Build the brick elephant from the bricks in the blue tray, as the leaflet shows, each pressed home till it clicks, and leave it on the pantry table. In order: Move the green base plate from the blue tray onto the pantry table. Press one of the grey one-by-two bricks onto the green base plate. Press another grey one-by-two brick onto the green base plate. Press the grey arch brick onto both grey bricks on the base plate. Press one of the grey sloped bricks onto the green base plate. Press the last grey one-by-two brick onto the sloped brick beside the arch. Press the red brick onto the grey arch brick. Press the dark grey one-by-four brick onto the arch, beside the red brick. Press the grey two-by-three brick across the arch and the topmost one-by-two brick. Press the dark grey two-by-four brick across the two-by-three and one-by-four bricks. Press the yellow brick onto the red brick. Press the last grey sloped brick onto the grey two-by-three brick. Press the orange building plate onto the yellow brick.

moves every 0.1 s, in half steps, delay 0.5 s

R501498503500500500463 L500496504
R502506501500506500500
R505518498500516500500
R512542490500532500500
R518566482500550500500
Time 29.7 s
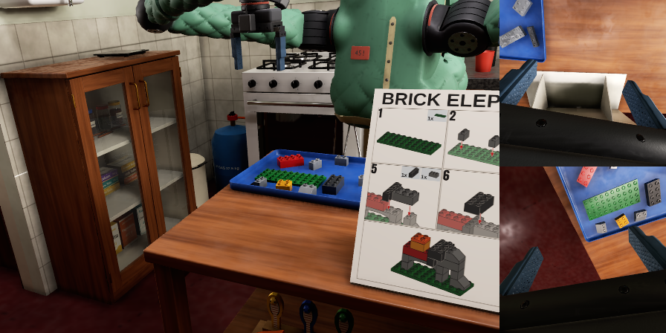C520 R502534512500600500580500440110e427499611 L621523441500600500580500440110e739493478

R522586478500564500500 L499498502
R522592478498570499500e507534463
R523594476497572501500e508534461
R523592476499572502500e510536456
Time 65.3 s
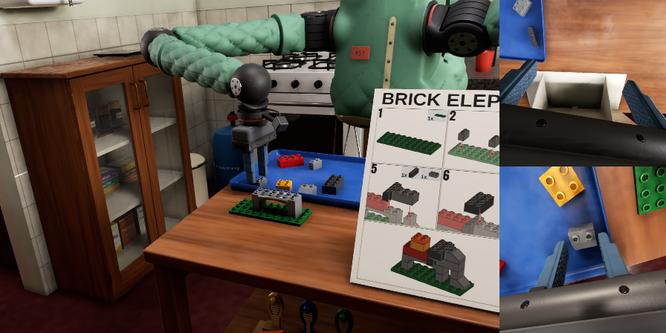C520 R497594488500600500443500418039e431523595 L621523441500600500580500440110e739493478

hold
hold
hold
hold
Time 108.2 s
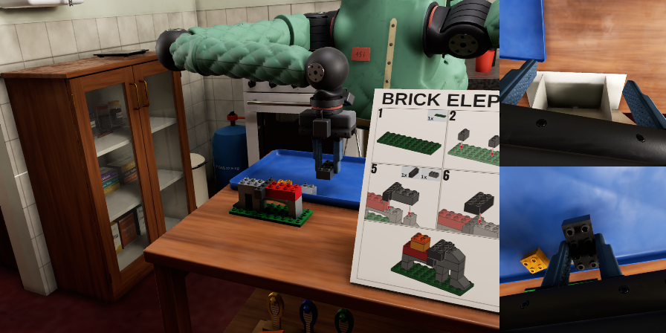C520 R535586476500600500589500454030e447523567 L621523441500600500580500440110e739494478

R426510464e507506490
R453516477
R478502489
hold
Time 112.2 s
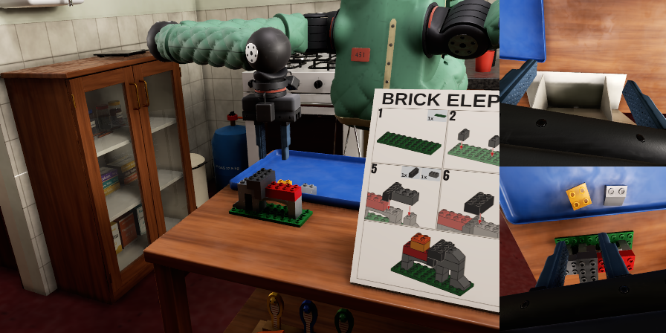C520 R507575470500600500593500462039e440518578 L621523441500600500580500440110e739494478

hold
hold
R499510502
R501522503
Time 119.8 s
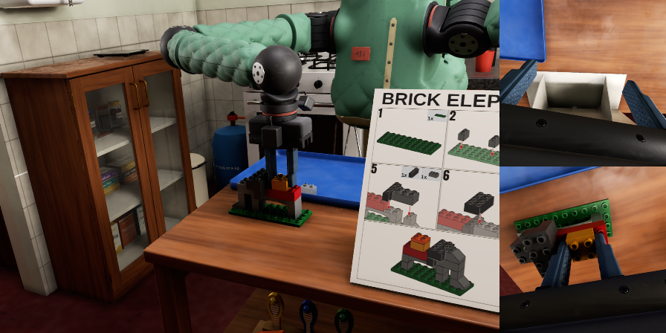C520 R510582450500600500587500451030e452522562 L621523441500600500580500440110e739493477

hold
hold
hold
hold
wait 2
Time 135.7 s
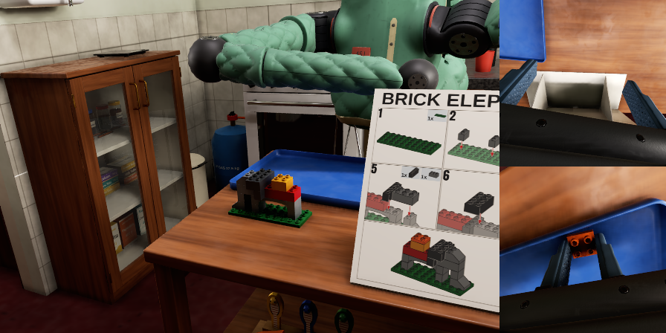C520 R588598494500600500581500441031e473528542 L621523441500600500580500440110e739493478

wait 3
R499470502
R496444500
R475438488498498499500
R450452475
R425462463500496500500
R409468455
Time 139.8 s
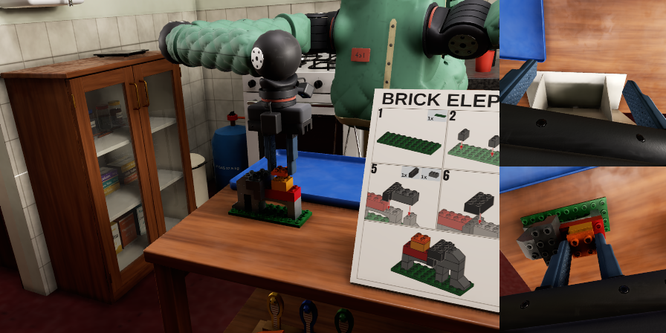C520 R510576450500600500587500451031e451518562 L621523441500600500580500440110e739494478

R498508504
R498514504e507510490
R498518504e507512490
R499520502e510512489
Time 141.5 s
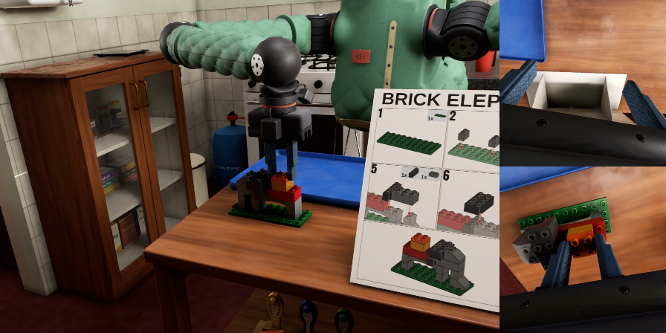C520 R510578449500600500587500451031e452519562 L621523441500600500580500440110e738494478

hold
R501478503e508490488 Le494486495
R502458505500500500540
R510444516500500500540
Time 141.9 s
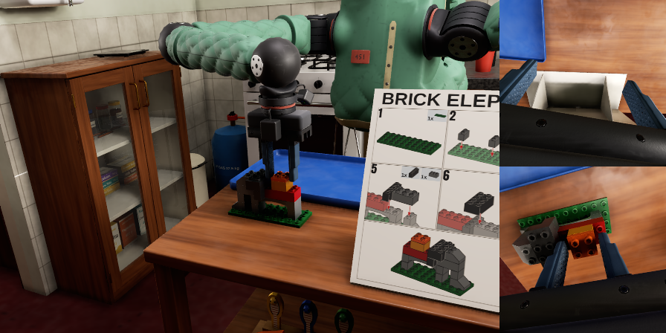C520 R510579449500600500587500451040e451519562 L621523441500600500580500440110e739494478

R517448533500500500540
R523434543500500500540
R527424549500500500524
R529426550
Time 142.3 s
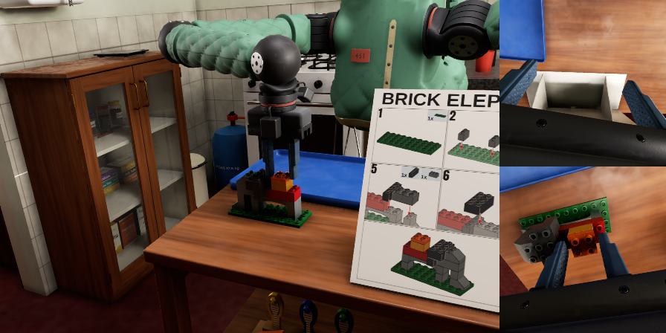C520 R510576449500600500587500451040e451518562 L621523441500600500580500440110e739494478

R526432546
R519448534
R514466522
R505482512
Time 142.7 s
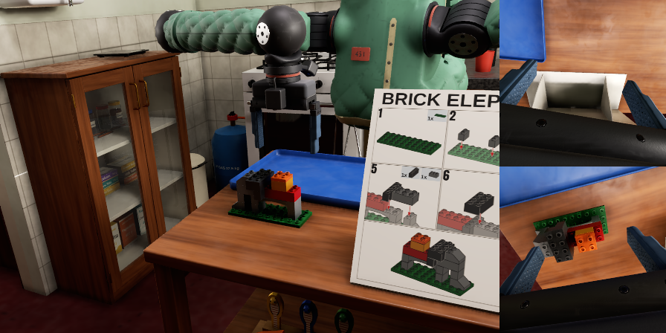C520 R513566455500600500587500451106e450511565 L621523441500600500580500440110e739493478

hold
R500498504
hold
hold
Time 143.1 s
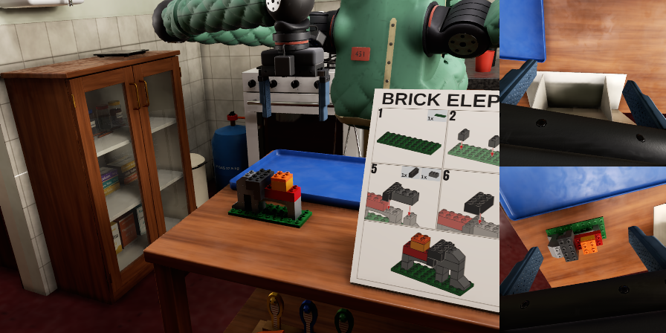C520 R518552464500600500587500451110e448505569 L621523441500600500580500440110e739493478

hold
hold
hold
hold
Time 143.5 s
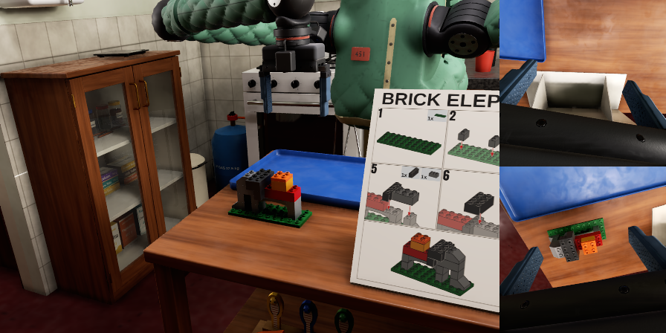C520 R519551464500600500587500451110e448504569 L621523441500600500580500440110e739493478

hold
hold
hold
hold
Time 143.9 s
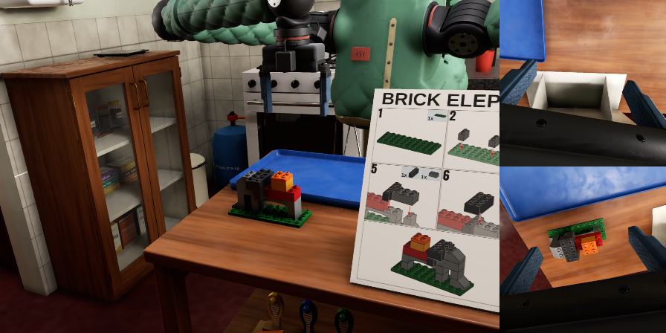C520 R519551465500600500587500451110e448504569 L621523441500600500580500440110e739493478

done
